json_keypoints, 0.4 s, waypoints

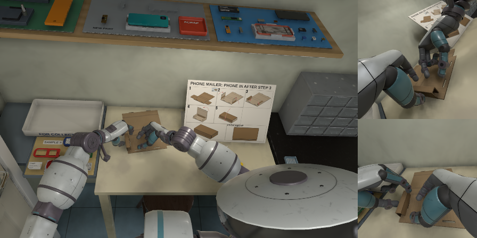R 685 277 35, -12 69 -71, 99 12 -5, 20, tips 22 30 153, 23 87 155, 9 54 93. L 697 343 43, 34 -26 -90, -71 56 -43, 23, tips 21 -28 154, 22 -88 155, 8 -54 92. Base. Camera -101 236 1122, 65 -10 -75, -2 -99 11
{"right": {"points": [699.9, 194.0, 120.4, 665.2, 274.6, 36.1, 705.1, 279.6, 34.0], "thumb": [21.6, 30.0, 153.0], "index": [22.5, 86.9, 154.6], "middle": [8.8, 54.3, 93.1]}, "left": {"points": [656.2, 374.3, 151.2, 681.7, 355.2, 33.4, 712.4, 330.9, 52.0], "thumb": [21.1, -27.6, 153.7], "index": [22.4, -88.3, 155.0], "middle": [8.5, -54.2, 92.0]}, "base": [0.0, 0.0, 0.000]}

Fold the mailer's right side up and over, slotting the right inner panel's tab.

{"right": {"points": [703.4, 193.3, 99.1, 671.9, 274.4, 14.1, 711.5, 279.3, 13.5], "thumb": [21.4, 30.0, 153.0], "index": [22.4, 87.2, 154.8], "middle": [8.8, 54.2, 93.2]}, "left": {"points": [650.1, 379.0, 148.9, 681.7, 354.7, 33.6, 711.6, 331.1, 55.1], "thumb": [21.3, -27.2, 153.8], "index": [22.3, -88.1, 155.0], "middle": [8.4, -54.3, 93.0]}, "base": [0.1, 0.0, 0.000]}
